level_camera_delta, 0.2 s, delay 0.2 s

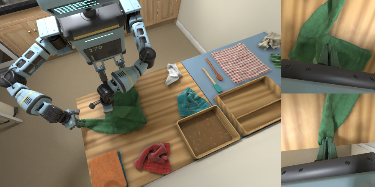R -433 838 236, 27 96 2, 49 -12 -86, 4. L -259 803 300, -21 96 -16, -36 8 93, 4. Base. Camera 1704, -4 88 47, 100 5 0

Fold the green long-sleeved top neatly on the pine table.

R500500500500500500502 L475504491499499500497 B500500500
